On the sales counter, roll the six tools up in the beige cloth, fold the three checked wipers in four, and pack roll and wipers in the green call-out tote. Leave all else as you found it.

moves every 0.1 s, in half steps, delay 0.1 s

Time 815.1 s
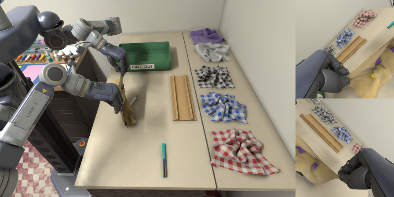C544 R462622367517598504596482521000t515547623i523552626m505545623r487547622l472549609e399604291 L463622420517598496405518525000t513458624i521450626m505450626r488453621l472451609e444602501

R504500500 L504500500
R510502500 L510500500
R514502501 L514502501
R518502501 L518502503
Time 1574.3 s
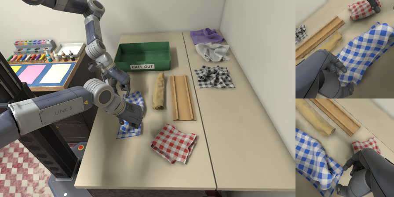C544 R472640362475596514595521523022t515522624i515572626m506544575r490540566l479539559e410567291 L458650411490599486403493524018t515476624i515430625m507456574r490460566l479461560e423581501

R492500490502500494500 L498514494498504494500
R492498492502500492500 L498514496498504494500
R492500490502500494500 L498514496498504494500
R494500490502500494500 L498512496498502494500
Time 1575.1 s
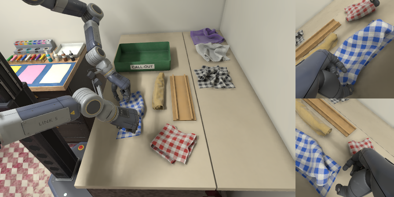C544 R471641357485597517597511524022t515522624i515572626m506544575r490540566l479539559e399569287 L459656409495599485404500528018t515476624i515430625m507456574r490460566l479461560e420586500

R496498496500500496500 L498506500
R496498498
L498500502
hold
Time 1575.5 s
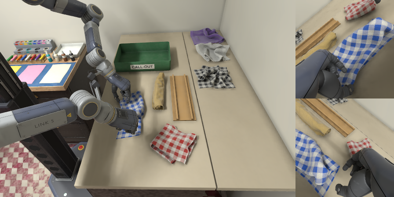C544 R470641356487598518597509524022t515522624i515572626m506544575r490540566l479539559e398569286 L459657409495599485404500528018t515476624i515430625m507456574r490460566l479461560e420587500

Li500499500
hold
L498500500
L498502500
L498504500
L498506500
Li499499501
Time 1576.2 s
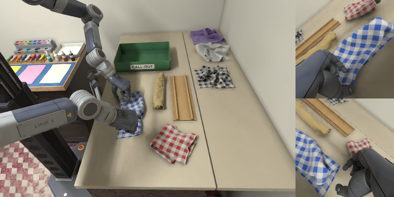C544 R470641356487598518597509524022t515522624i515572626m506544575r490540566l479539559e398569286 L459657409496599485404500528018t515476624i515430625m507456574r490460566l479461560e420587500

Li499498501
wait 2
L498506500t500496500i500503500
L500506500i500504500
L502506500t500496500i500504500
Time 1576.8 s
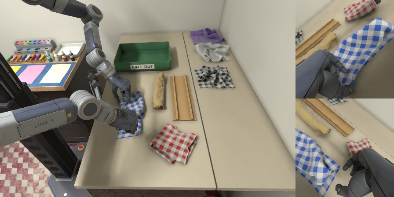C544 R470641356487598518597509524022t515522624i515572626m506544575r490540566l479539559e398570286 L459657409496599484404501528016t515475624i515432625m507456574r490460566l479461560e420587499

L500506500t500496500i500504500
L500506500t500496500i501504500
R498498500 L500506500t500496500
L500506500t499496500i500503500
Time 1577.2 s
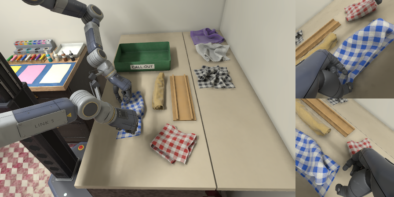C544 R470641356486598518597509524022t515522624i515572626m506544575r490540566l479539559e398569286 L460657408496599484404501528008t516470624i516438625m507456574r490460566l479461560e420587499

L502506500t499496500i500503501
L502506500t499496500
L502506500t500495500i500503501
Lt500495500i500504500
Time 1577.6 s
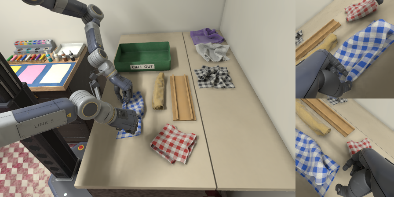C544 R470641356487598518597509524022t515522624i515572626m506544575r490540566l479539559e398569286 L461657408496599484404501528003t515467625i516442625m507456574r490460566l479461560e421587499

L500506500t500495500i500505500
Lt500493500i501505500
Lt500497499i501506499
Li501506499
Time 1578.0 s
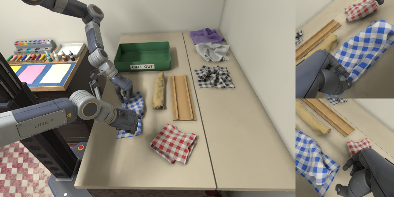C544 R470641356487598518597509524022t515522624i515572626m506544575r490540566l479539559e398569286 L462657408496599484404500528000t515465626i516445626m507456574r490460566l479461560e421587498

Lt500488496i501509497
Lt502473490i504523490m500500498r500500498l500500498
Lt505460481i507534480m500500497r500500497l501500497
Lt506457478i508537477m500500497
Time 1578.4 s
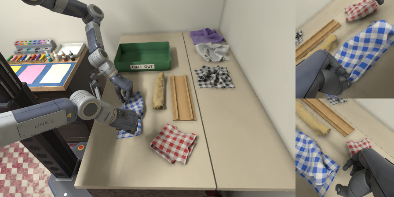C544 R470641356486598518597509524022t515522624i515572626m506544575r490540566l479539559e398569286 L462657408496599484404500528000t513462625i517449625m507456572r490460564l479461558e421587498

Lt507459478m500500497r500500497l501499497
Lm500500497r500500497
Lm500500497l500500498
Li508536476m500500497r500500497l500500498
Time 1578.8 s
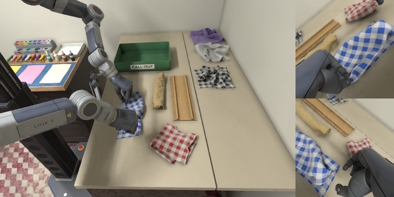C544 R470641356487598518597509524022t515522624i515572626m506544575r490540566l479539559e398569286 L462657408496599484404500528000t513461625i517448626m507456569r490460561l479460555e421587498

Lm500500497l500500498
Lm500500497r500499497l500499498
Lm500500497l500499498
Lr500499498l500499498
Lm500499498
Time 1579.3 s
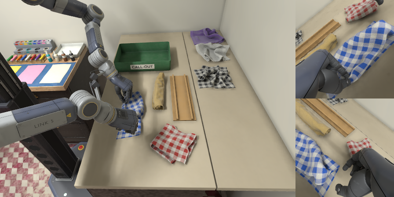C544 R470641356487598518597509524022t515522624i515572626m506544575r490540566l479539559e398569286 L462657408496599484404500528000t513461624i517448625m507456565r490459558l479459552e421587498

L500504504r499499499l500499499
L500500504r499499499
L498496502
L498492502r500499499
L498490502i508536477
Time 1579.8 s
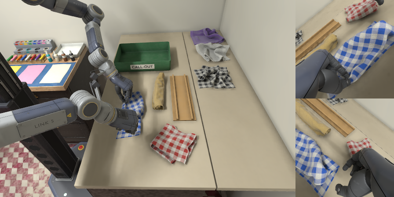C544 R470641356486597518597509524022t515522624i515572626m506544575r490540566l479539559e398569286 L462657408495599485404500528000t513461624i517448625m507455563r490458556l478458551e422586498

L498488502
L498488502
L500488504
L502486506
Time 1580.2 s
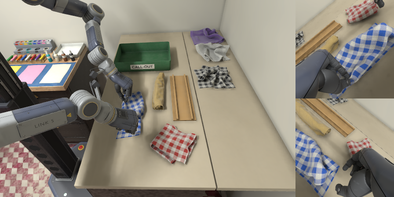C544 R470641356486598518597509524022t515522624i515572626m506544575r490540566l479539559e398569286 L462654408495599485404500528000t513461624i517448625m507455563r490457556l478458551e422585499

L504486510
L504488512500498500500
L504488512
L504488512502498500500e506486506
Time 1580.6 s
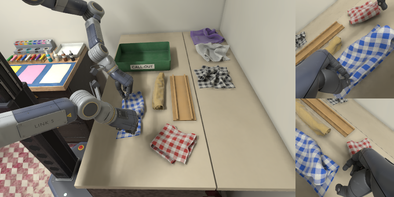C544 R470641356486598518597509524022t515522624i515572626m506544575r490540566l479539559e398569286 L463652410495599485404500527000t513461624i517448625m507455563r490457556l478458551e422583501

L504488512502498500500e506486506
L504490512500498500500e502488508
L503492516500498500500e498492510
L499494518500498500500e498492510
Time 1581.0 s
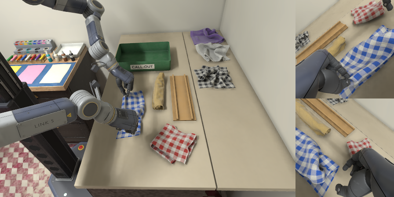C544 R470641356486598518597509523022t515522624i515572626m506544575r490540566l479539559e398569286 L464649412496599485403500526000t513461624i517449625m507455563r490457556l478458551e422581502

L499496518500498500500
L499498518500498500500
L499500518500498500500i508537477
L499500518
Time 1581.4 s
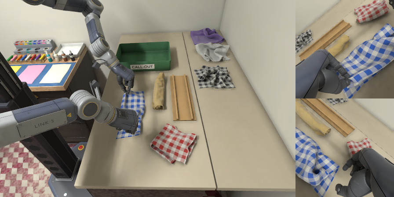C544 R470641356486598518597509524022t515522624i515572626m506544575r490540566l479539559e398569286 L464649416496599485403500525000t512461624i517449625m507455563r490457556l478458551e421579505

L497500518500498500500
L497500518t508460478
L499498518500498500500
L499498516
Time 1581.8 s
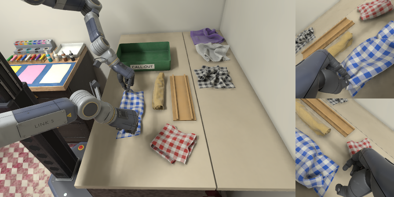C544 R470641356486598518597509524022t515522624i515572626m506544575r490540566l479539559e398569286 L465649420496599485403500523000t509459623i518453624m507455563r490457556l478458551e419579508

L498500512
L498500508t510479488i503514489
Li503513490m500501500
hold
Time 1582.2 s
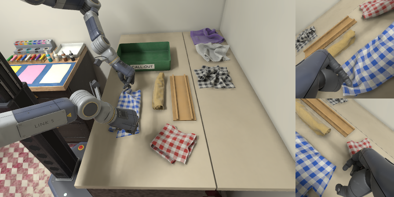C544 R470641356486598518597509524022t515522624i515572626m506544575r490540566l479539559e398569286 L465649423496599485403500523000t508443617i521469616m507454562r490457556l478458551e417578510

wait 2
Lt510481489
Lt510482489
Lt509486491i503509493
L498496502500498498500t507500499i500494502m500502503r500501502l500500501
L496492504t503522505i497473509m500502507r500502507l501502505
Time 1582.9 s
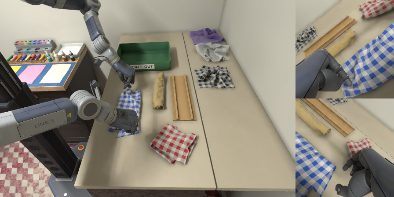C544 R470641356486598518597509524022t515522624i515572626m506544575r490540566l479539559e398569286 L465649423496599485403500523000t509442616i520468616m506454563r490457556l478458551e417578510

L494488506502498500500t504533507i497464510m500502510r500502506
L494488508502496500500t501531507i498471508m500501506l501502506
L494486508502496498500t502520504i496481503m500501505r500500502l500501504e504490504
L496486508t501506501i498494500m500501503r500500502e504488504
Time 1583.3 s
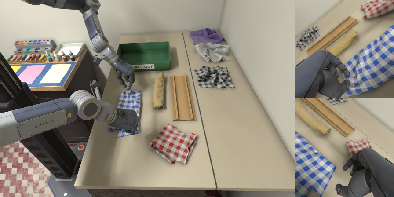C544 R470641356486598518597509524022t515522624i515572626m506544575r490540566l479539559e398569286 L464647424497599486402500521007t512469622i518437626m506456571r490460562l479460556e416577510

L496486508502498500500t502501501r500500502l500500502
L494488506502498500500i499500500r500500502
L496492504502498498500r500500502
L498494504t501499500i499501500
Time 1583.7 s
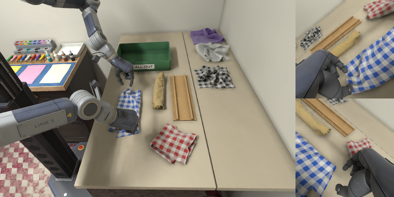C544 R470641356486598518597509524022t515522624i515572626m506544575r490540566l479539559e398569286 L463644426498599488402500519016t514475624i516431626m506457574r490460565l479461560e416576511

hold
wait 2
Lt500502501i500496501m500500503
Lt500512502i500485502m499498516
Lt500526502i504472501m498480539
